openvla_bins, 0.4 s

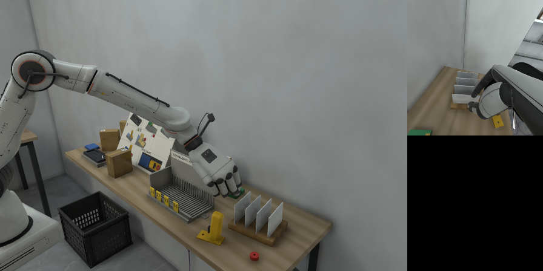R 95 181 983, 34 76 55, 57 30 -77, 3, tips 21 48 177, 23 84 179, 9 62 105, -14 57 94, -31 55 84. Base. Camera 643, -3 -94 -35

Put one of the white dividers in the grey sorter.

146 132 124 126 102 102 6 128 128 128 128 128 128 128 128 128 128 128 128 128 128 128 128 128 128
